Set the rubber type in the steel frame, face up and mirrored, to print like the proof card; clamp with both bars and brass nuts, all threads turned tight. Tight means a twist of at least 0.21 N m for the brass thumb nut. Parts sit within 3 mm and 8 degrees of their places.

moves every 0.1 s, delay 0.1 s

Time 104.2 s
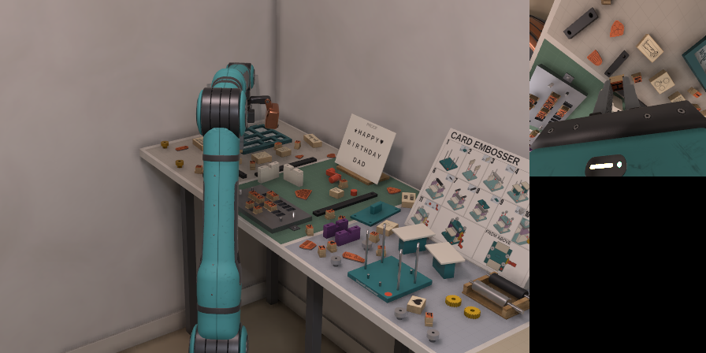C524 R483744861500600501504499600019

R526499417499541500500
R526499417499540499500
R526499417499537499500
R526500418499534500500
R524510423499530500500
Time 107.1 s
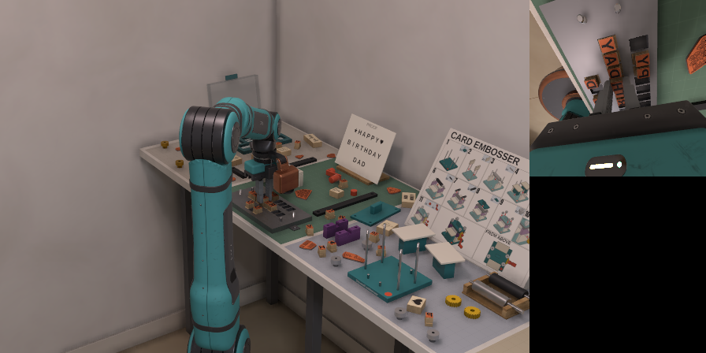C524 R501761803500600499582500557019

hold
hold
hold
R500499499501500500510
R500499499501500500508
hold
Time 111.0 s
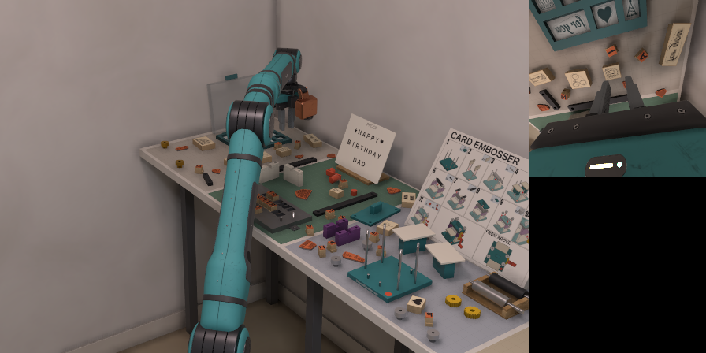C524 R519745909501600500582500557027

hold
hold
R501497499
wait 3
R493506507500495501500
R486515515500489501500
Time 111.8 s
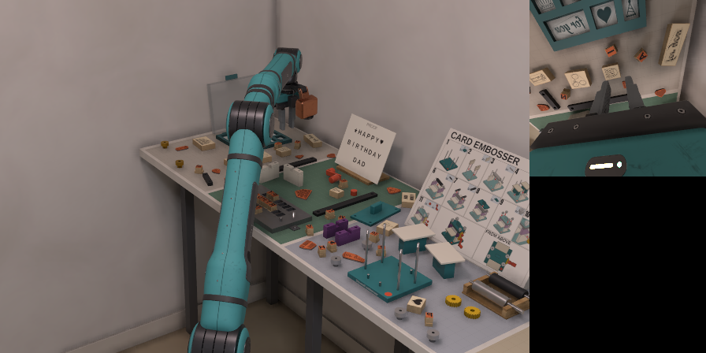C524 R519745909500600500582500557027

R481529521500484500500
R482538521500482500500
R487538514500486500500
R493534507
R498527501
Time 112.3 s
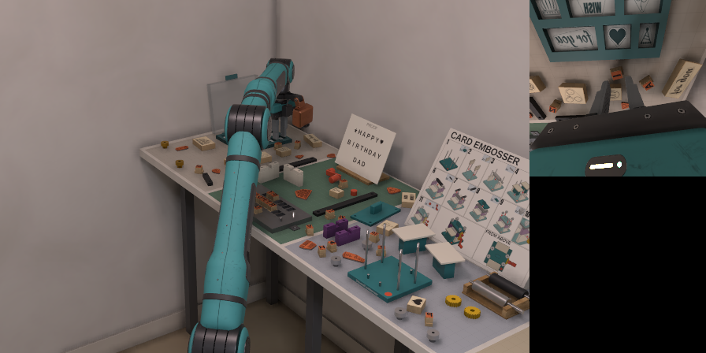C524 R513758916500600500569500572027

R499519499
R500511499
hold
hold
hold
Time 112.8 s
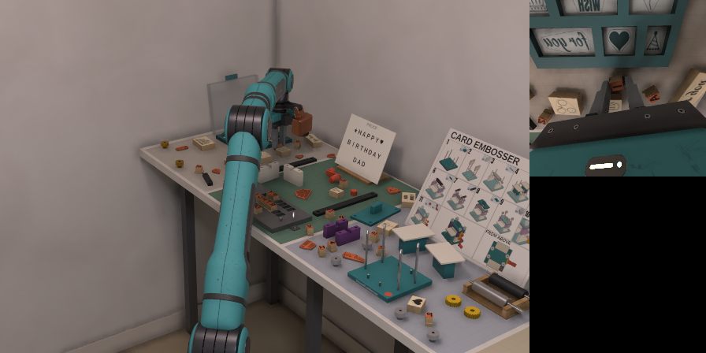C524 R512765917500600500568500573027

hold
R500498499500500500473
hold
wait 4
R500482498
R500465496
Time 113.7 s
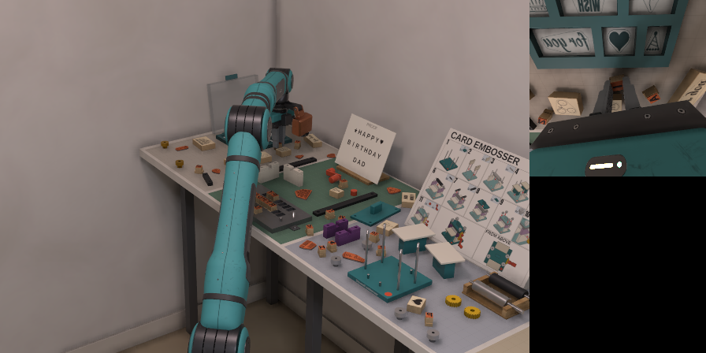C524 R512765917500600500568500573019

R500447486
R500441471500501500500
R500452450501502500500
R499469433500503500500
R498485421500503500500
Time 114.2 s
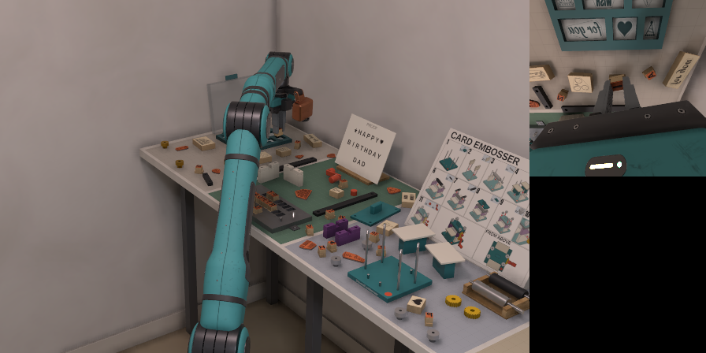C524 R512748909500600500569500573019

R498494417500503500500
R498498415500504500500
R498499415499504500500
R498498414499505500500
R498498415499505500500
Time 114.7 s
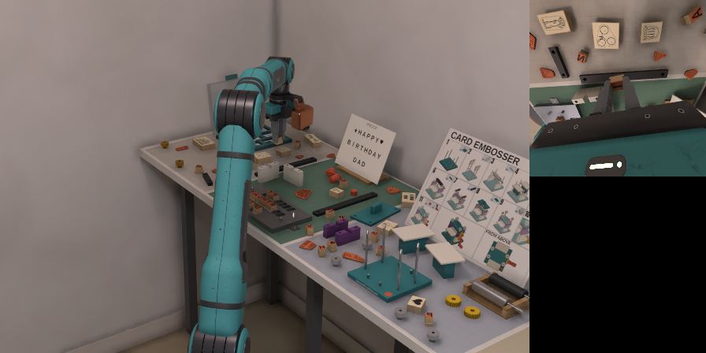C524 R512744877500600501572500569019

R498498415500505500500
R498499415500504500500
R498499415499504500500
R498499414499504500500
R499498415499505500500
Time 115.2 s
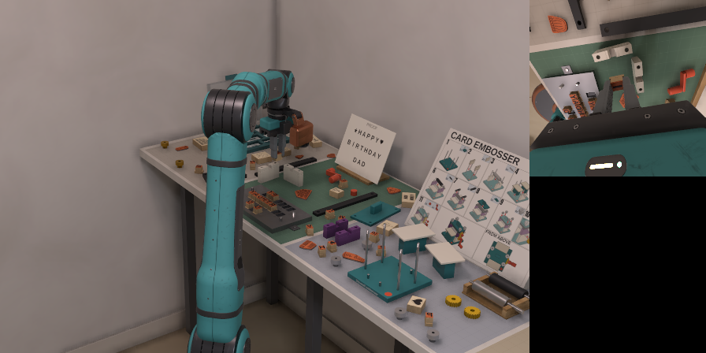C524 R511744843500600501576500564019

R499498415500505500500
R498498415500504500500
R498501416499504500500
R498511421
R498522431499503500500
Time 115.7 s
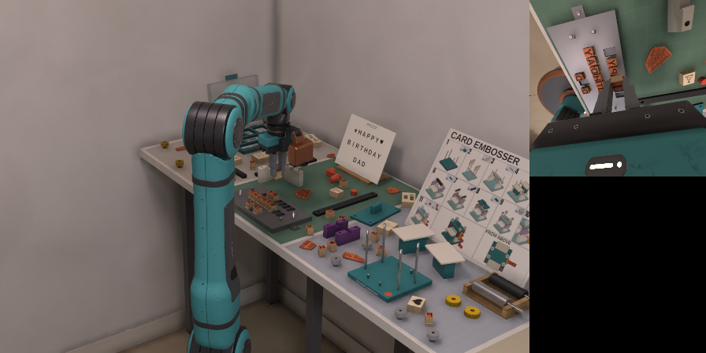C524 R511744809500600501580500560019

R499530451
R499530471
R499522487
hold
hold
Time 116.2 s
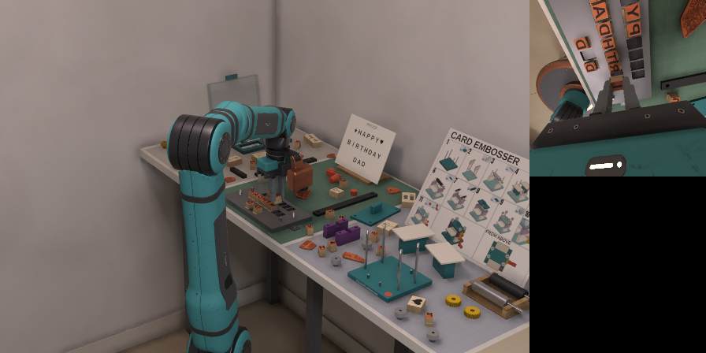C524 R510755790500600500582500557019

hold
R500499499
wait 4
R499500500
hold
hold
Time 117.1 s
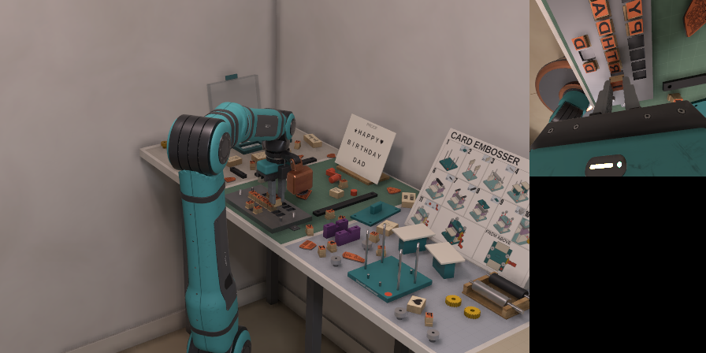C524 R510756790500600500582500557019

hold
hold
R500506498
R500513498
R500516498
R500514499
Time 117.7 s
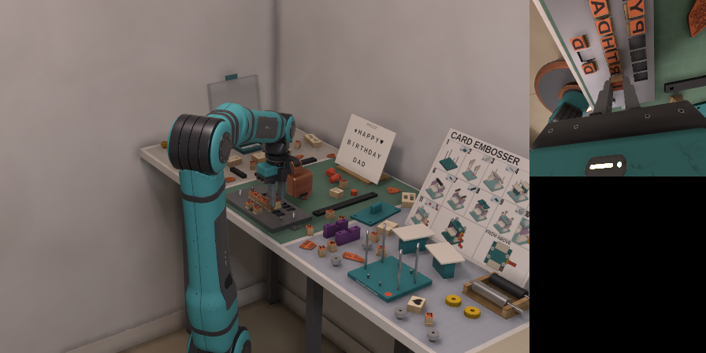C524 R510758790500600500582500557019

R500511499
R500510499
R500507499
hold
hold
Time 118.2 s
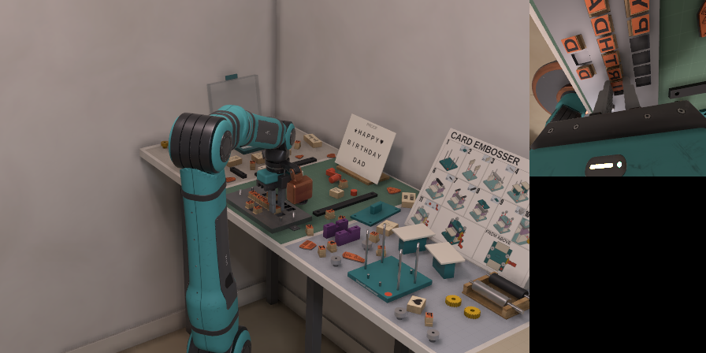C524 R510763790500600500582500557019

hold
R499499499500500499510
R499499499500500499508
hold
R500499499500500500500
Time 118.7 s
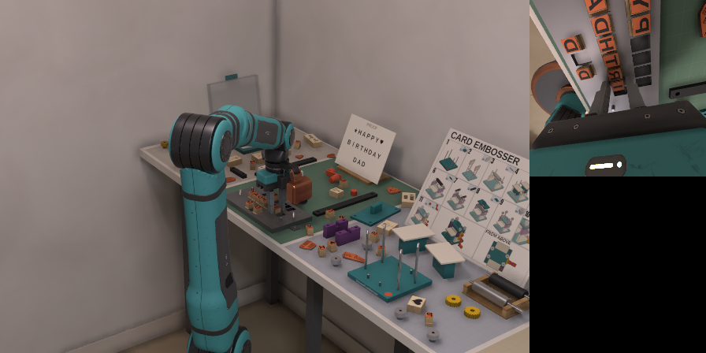C524 R510763790500600500582500557027

hold
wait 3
R500483501
R501467505500499500500
R503456521500497500500
R506456539500495500500
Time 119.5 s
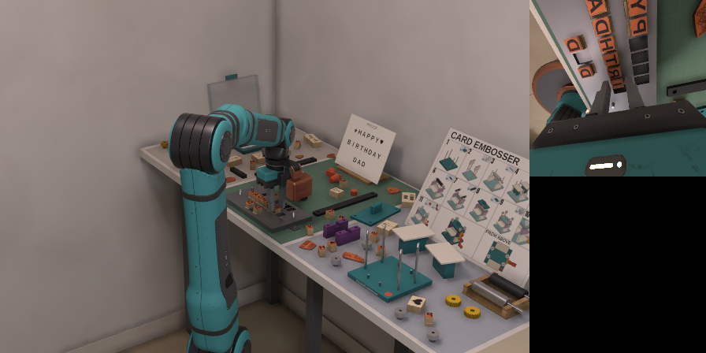C524 R510759791500600500582500558027

R508469559500493500500
R510482571500492500500
R511493578500490500500
R512498580501489500500
R512499581501488500500
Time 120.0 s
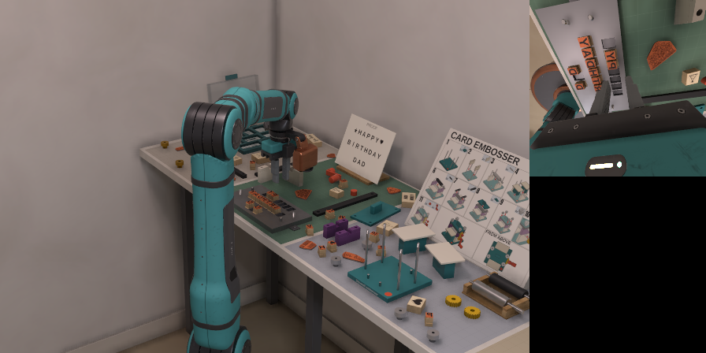C524 R514748813500600499576500565027

R512500580501488500500
R511500580501487500500
R511500580501487500500
R512499580501487500500
R512499580501487500500
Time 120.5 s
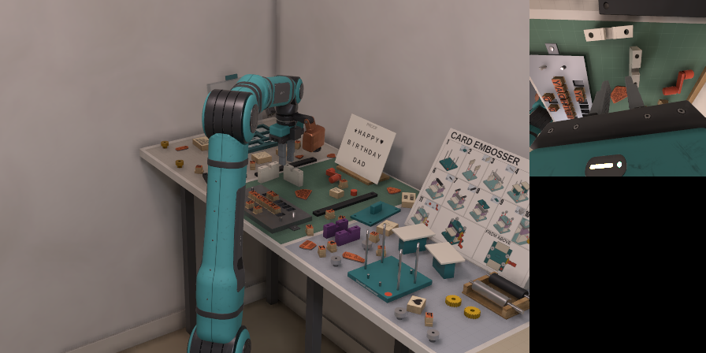C524 R518748845500600500563500577027

R513499580500487500500
R512499580500487500500
R512499580501487500500
R512500579501488500500
R512499579501488500500
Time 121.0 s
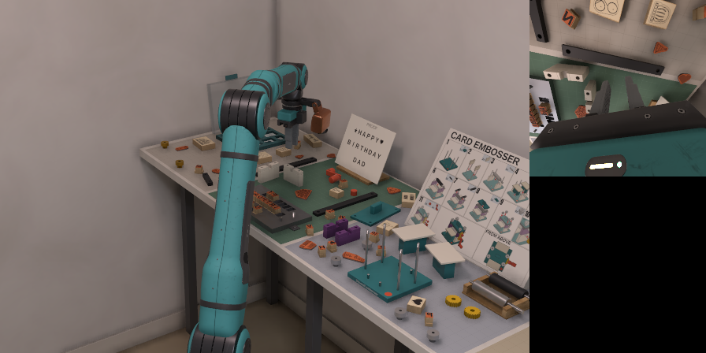C524 R523748878500600499548500588027

R512500579501489500500
R512501578501490501500
R512504572501492501500
R510510556501494500500
R506514538
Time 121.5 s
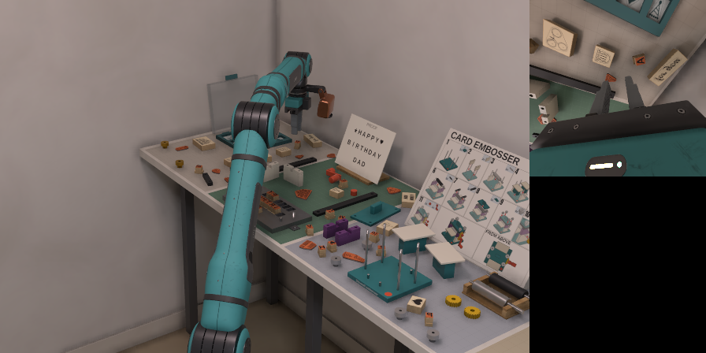C524 R528748910500600499534501594027

R503511519501498500500
R502505508
R501501502
hold
hold
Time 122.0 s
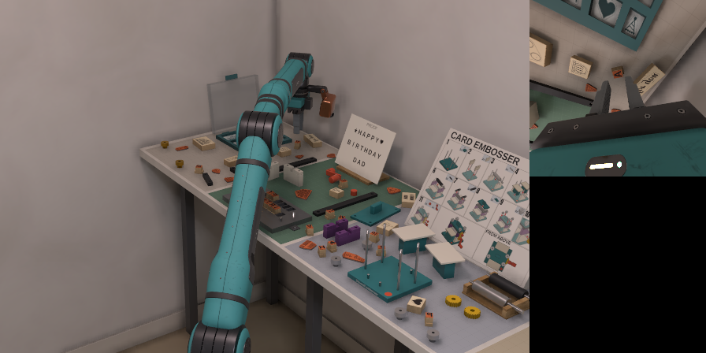C524 R529752920500600500531500595027

hold
hold
hold
hold
R501498498
R501497498
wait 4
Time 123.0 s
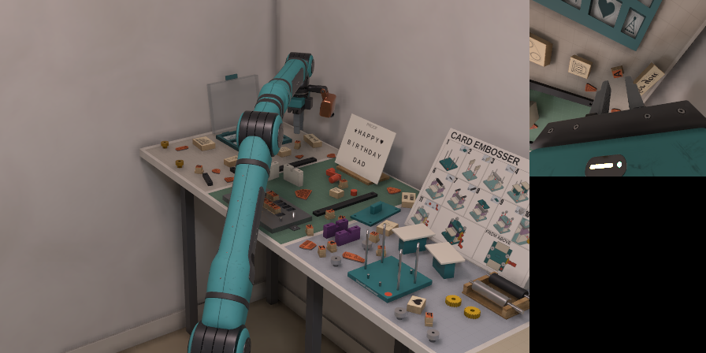C524 R529752920500600500531500595027

R500510498
R500521498500501500500
R500527498
R500526498
R500521499
R500517499
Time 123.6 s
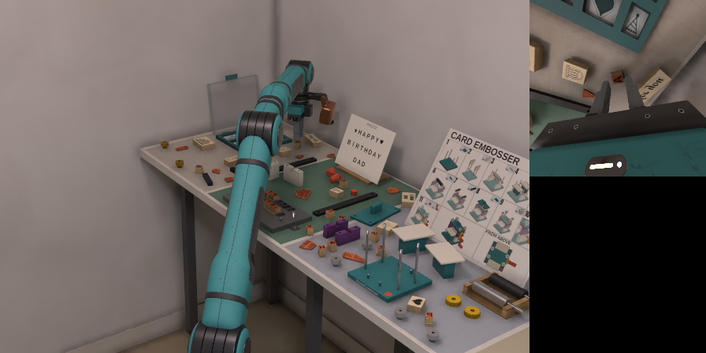C524 R529760920500600500532500595027

R500510499
hold
hold
hold
R501498499500500500473
hold
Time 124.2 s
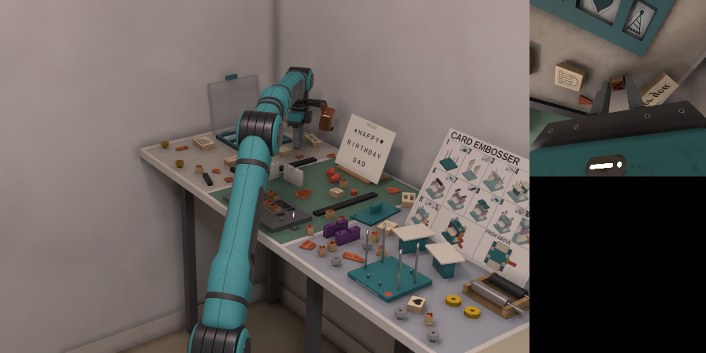C524 R529765920500600500532500595027

hold
hold
hold
hold
hold
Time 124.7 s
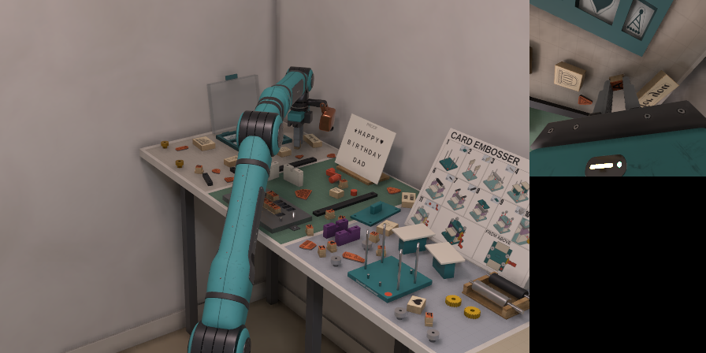C524 R529765920500600500532500595019

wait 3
R500481498
R499463496500499500500
R496446485500493500500
R491441470500486500500
R486453449500477500500
